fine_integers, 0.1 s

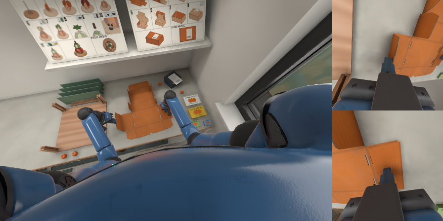R 487 -105 19, 6 13 -99, 7 -99 -12, 0. L 459 279 72, 9 -32 -94, 7 -94 33, 0. Base. Camera 88 -14 830, 44 -11 -89, -23 -97 0
48676,-10462,1855,-30135,-1058,-987,0,45917,27921,7228,28054,1227,1159,0,0,0,0

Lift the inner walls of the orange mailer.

48664,-10557,2377,-30130,-1040,-981,500,46295,24767,6090,27096,1226,1176,0,5,6,1
